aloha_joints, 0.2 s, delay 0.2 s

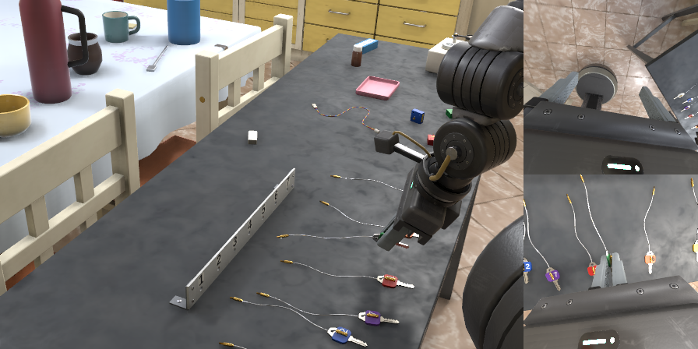R joints -13 108 -28 122 -44 -31 148, 322 -635 850, 23 -38 -90, -53 -82 21, 7. L joints 127 -19 -135 72 -41 49 -171, 547 -67 1030, 0 0 -100, 0 -100 0, 110. Torso joints 699. Camera 678 30 1365, -21 -84 -50, -97 22 4
[2.221, -0.329, -2.351, 1.262, -0.718, 0.862, -2.983, 1.00, -0.225, 1.882, -0.489, 2.135, -0.769, -0.547, 2.576, 0.06, 0.699]

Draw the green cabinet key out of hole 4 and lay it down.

[2.221, -0.330, -2.350, 1.262, -0.718, 0.862, -2.982, 1.00, -0.366, 1.853, -0.383, 2.150, -0.919, -0.712, 2.533, 0.00, 0.699]
